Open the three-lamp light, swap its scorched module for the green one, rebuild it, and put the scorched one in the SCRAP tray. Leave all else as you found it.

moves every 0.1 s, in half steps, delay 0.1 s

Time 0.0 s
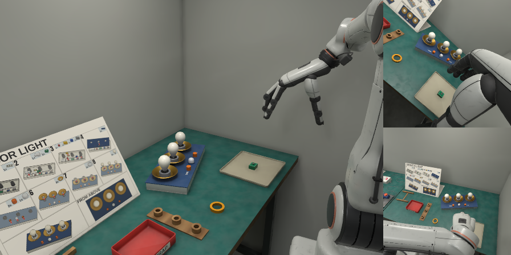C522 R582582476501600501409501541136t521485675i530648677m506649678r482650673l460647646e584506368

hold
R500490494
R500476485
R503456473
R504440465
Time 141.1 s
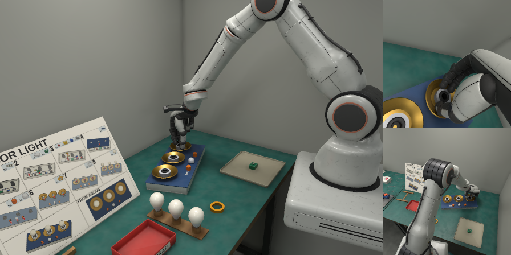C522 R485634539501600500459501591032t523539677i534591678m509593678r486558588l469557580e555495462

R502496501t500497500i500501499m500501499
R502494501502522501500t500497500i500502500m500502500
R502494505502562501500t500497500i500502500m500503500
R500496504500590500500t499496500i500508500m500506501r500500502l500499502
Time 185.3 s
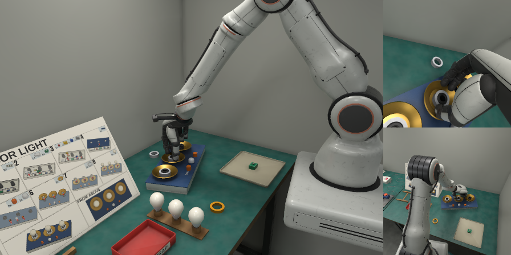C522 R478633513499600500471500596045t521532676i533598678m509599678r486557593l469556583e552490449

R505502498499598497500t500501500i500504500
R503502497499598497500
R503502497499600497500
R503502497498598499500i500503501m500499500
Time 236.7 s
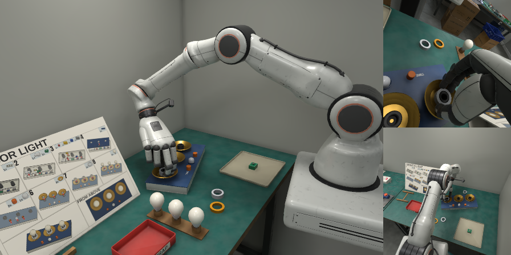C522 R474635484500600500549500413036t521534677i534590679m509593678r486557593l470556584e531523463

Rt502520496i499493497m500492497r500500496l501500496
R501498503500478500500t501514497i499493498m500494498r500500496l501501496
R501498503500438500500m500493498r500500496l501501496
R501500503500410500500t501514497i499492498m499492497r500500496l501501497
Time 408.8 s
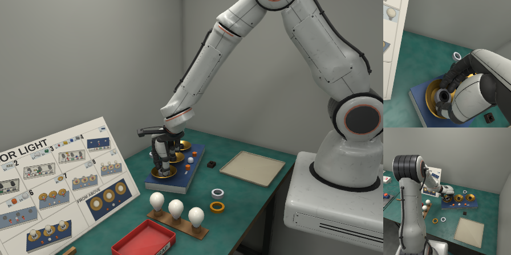C522 R471635485500600500465500594031t522539676i534591678m509592678r486557590l470556581e549488437

R500502504500584500500t501514497i499494499m500493498r500500496
R504502502500594500500t501510498i499498499m500496499r500501496l500501497
R504502500500594500500t501507499i499501500m500498500r499502498
R504504500501594498500
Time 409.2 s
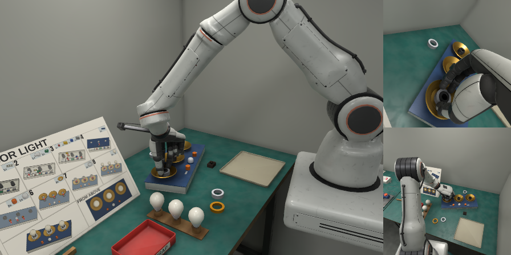C522 R471634485499600500527500596030t521539677i534589678m509592678r486557585l470557577e541495435

R504504502499594497500t501506499i500499500m500497499r499501501l500500502
R504504502498596499500
R504504500498594499500r500500502
R504504500498594499500
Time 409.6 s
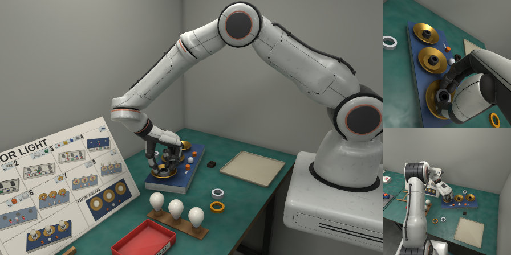C522 R472634486500600501583500555031t521539677i534590678m509593678r486558586l469557578e530508440

R504504500498594499500r500500501l501499501
R505502498497594501500
R505502498497596501500
R505502498497594501500
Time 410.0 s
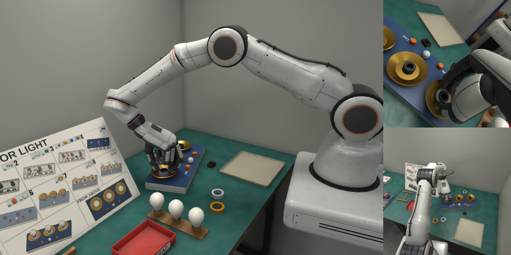C522 R472635486500600501599500487031t521539677i534590678m509592678r486558587l470557579e525522449

R504502500497574501500
R504502502497536501500t505506499
hold
hold
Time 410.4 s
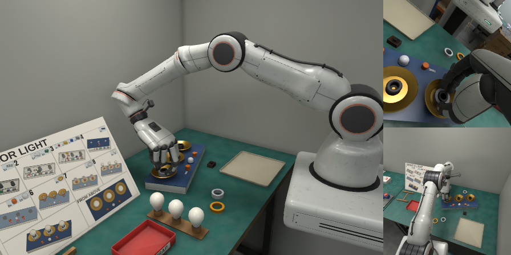C522 R472634485500600501585500448029t519540676i534590678m509591677r486558587l470557579e526527457

Rt504504499
Rt501501500i500499500m500499500
Rt500499500i500501500m500501500
Rt500499500i500502500m500502500
Rt500498500i500503500m500503500
Rt501497500i500503500m500503500
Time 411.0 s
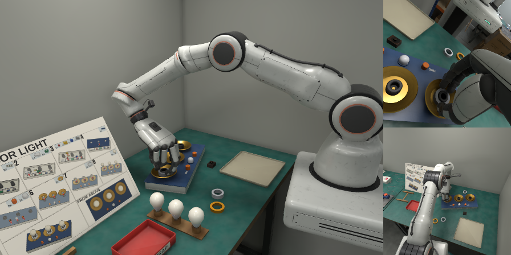C522 R472635485500600500585500448032t518538676i534592678m509592677r486558587l470557579e526527457

Rt501494500i500507500m500506500r500500501l500500501
Rt503492500i500508500m500507500r500500503l500500502
Rt503492500l500500502
Rt504492501i500506501m500505501r500500503l500500502
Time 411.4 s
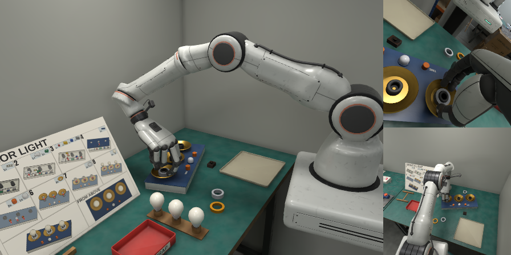C522 R472635486500600500585500448041t519535676i534597677m509598677r486558589l469557581e526527457

R504482500t503492501i500506501r500500503l500500502
R504458500t503491502i500507501m500505502r500500503l501500502
R524450488500488500500t501497501i500503500m500502500r500499502
R553458472500472500500t499503500i500499500m500500499l501499501
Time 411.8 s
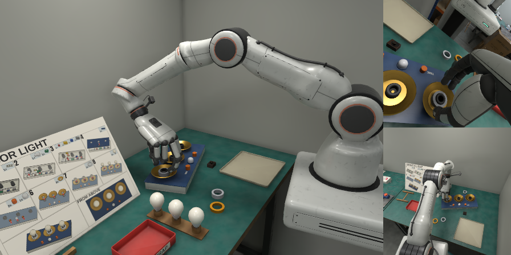C522 R473629486500600500586500449056t523526677i534604678m509603678r486558593l469556583e527524457

R578482459500458500500t499505500m500499500l500499501
R588502454501448498500m500499500l500499501
R596516451501442498500t499502500
R597518449499438497500
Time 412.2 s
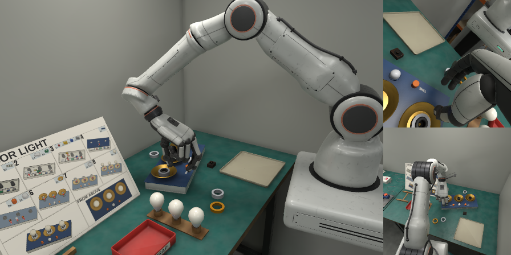C522 R490627477499600501598501480050t522530677i534602678m509602678r486557593l469555584e535505448

R599518448500436496500
R593518452502440496500
R583516456502450496500
R572514463499462497500
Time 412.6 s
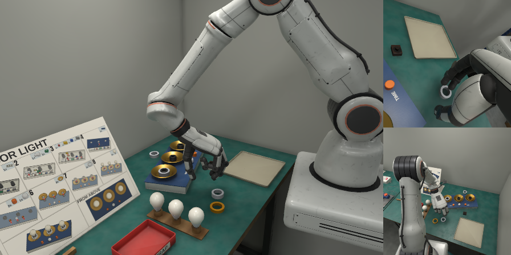C522 R510631466499600500597501526050t521531677i534602678m509602678r486557593l470555584e546491436

R557510472499474497500
R543508479501484498500
R524504488501492498500
R510500496
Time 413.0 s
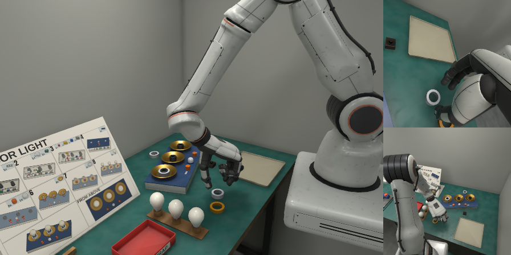C522 R521634460499600501590501543050t521531677i534602678m509602678r486557593l470555584e553485430

hold
hold
hold
hold
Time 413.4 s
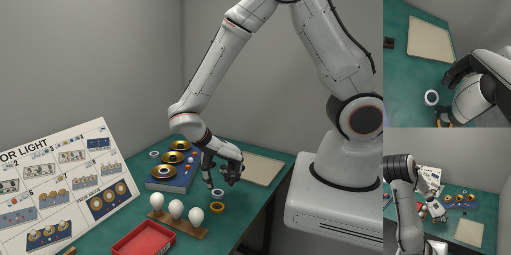C522 R521634460500600500590500544050t521531677i534602678m509602678r486557593l470555584e553485430

R498510510
R494520519
R494528519
R496528514
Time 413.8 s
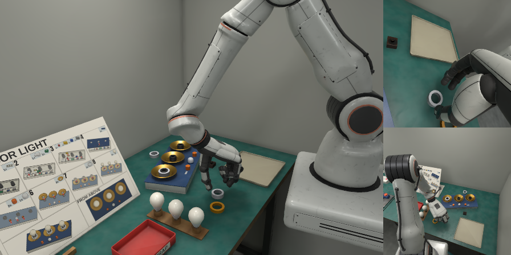C522 R520637462500600500590500544050t521531677i534602678m509602678r486557593l470555584e551486431

R500528506
R501526503
R503522499
R500516500
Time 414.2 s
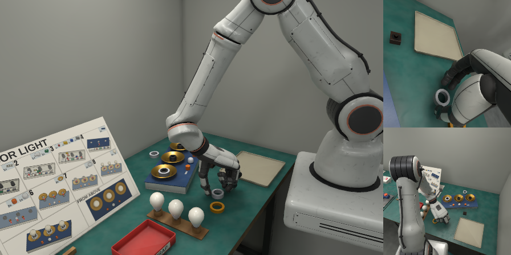C522 R520644464500600500590500543050t521531677i534602678m509602678r486557593l470555584e545491433

R502508501
hold
hold
Rt500504500i500496500m500497500
Rt500506500i500494500m500495500
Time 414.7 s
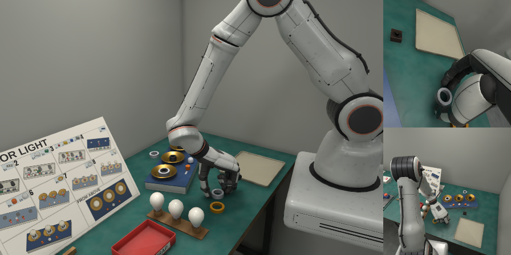C522 R520645464500600500590500543050t521531677i534602678m509602678r486557593l470555584e544492433

Rt500506500i500494500m500495500
Rt500506500i500494500m500495500
Rt500505500i500494500m500495500
Rt500500499i500494500m500499500
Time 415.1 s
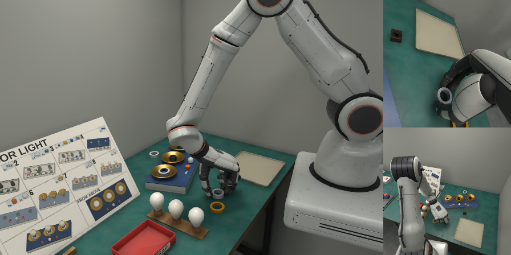C522 R520645464500600500590500543037t521537677i534595678m509596678r486557593l470555584e544492433

Rt500505498i500497499m500498499
Rt501514497i499496498m500496498r500501497l501501497
Rt502520496i499494498m500493498r500500496l501501496
Rt502518496i499493498m500493498r500500496
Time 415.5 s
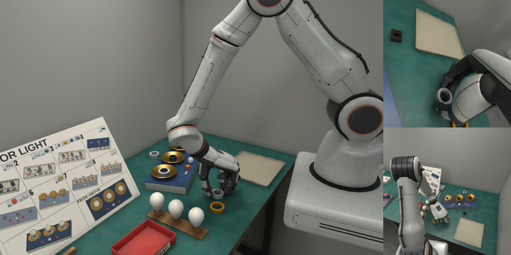C522 R520645464500600500590500543034t521539676i534593678m509595678r486557592l470556583e544492433

Ri499491498m500492497r500500496l501501496
Rr500500496
Rm499491497r500501496l501501497
Rt502517496r500501496l500501497
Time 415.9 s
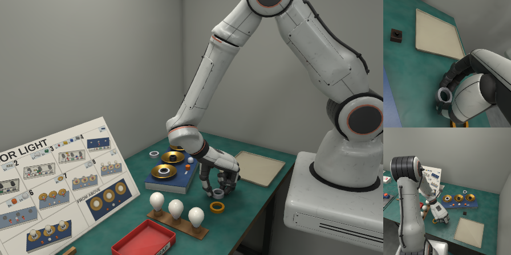C522 R520645464500600500590500543033t521540676i534593678m509595678r486557587l470557578e544492433

Ri498491497r500501496l500501497
R503498499t502518495m500491497r499501496l500501497
R503492499i498490497r499501497l500501497
R502484501r499502498
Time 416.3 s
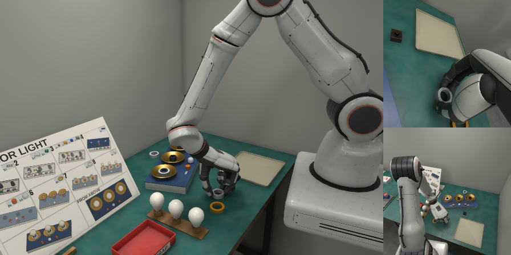C522 R520645464500600500590500543033t521539677i534593678m509595678r486558582l470558574e544492433

R502476501
R502470501500496500500r500502499l500500499
R494452508500482500500
R488436519500468500500
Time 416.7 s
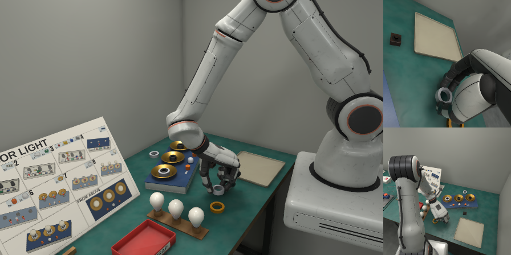C522 R520640464500600500589500545033t521539676i534593678m509595678r486560580l469559572e548489432

R476438538500454500500
R463448554500444500500
R454464563501440498500
R454478565503438499500
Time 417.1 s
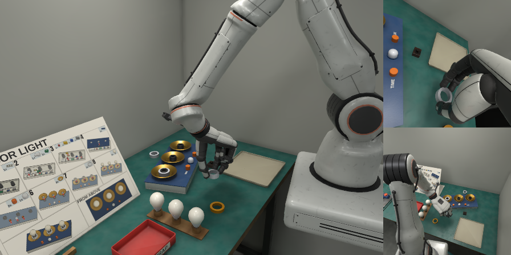C522 R514627471500600499570501571033t521540676i534593678m509595678r486561580l469559572e558482431

R456488564504438502500
R457492562503438503500
R458496560502438501500
R455498562502438501500
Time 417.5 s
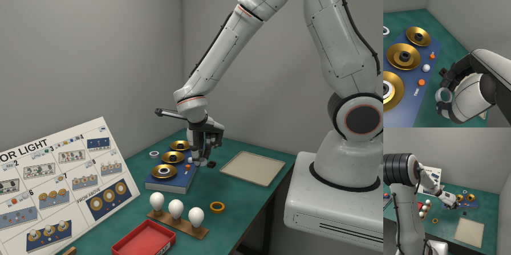C522 R503624487501600499525501597033t521539676i534593678m509595678r486561580l469559572e563480434

R454498565503438503500
R455498566503440503500
R454498565503442503500
R454498565501444503500
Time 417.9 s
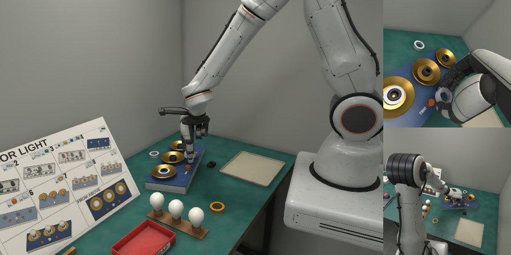C522 R494624499501600499484501599033t521540676i534593678m509595678r486561580l469559572e564480439

R460498559501454503500
R466496551501466503500
R474496537501478503500
R480496528503486503500
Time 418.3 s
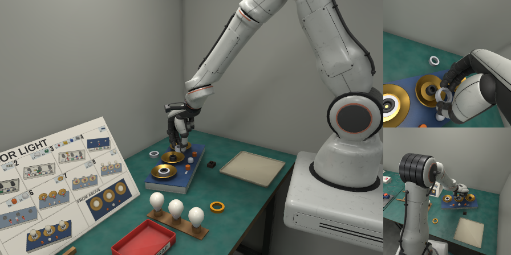C522 R485624511502600499450501587033t521540676i534593678m509595678r486561580l469559572e563483447

R489496515501492503500
hold
R502496501501500503500
hold
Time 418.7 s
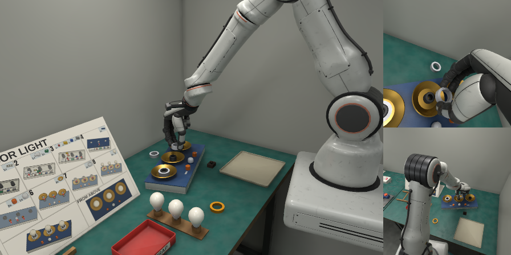C522 R482624515501600500444501583033t521540676i534593678m509595678r486561580l469559572e562484449

hold
R489508489502500501500
R481520479
R481528479
